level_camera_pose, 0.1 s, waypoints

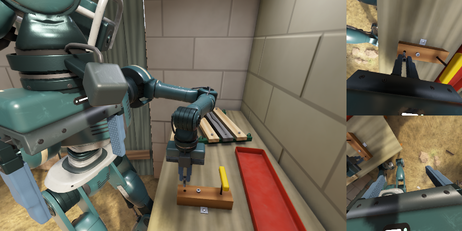R -116 161 171, 0 100 0, -42 0 -91, 110. L 38 399 405, 1 100 1, 99 -1 -15, 12. Base. Camera 1322, 0 41 91, 100 0 0
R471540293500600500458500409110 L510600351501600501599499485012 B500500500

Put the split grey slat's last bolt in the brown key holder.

L510601351501600500599499485000 B499500500
